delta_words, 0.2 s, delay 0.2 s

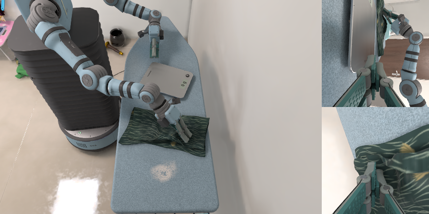R 104 826 434, 61 69 -39, -60 72 36, 0. L -28 794 866, 0 22 -98, -4 -98 -22, 0. Camera 1735, 0 82 57, 100 -1 0

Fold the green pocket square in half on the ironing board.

R down 11 L right 0
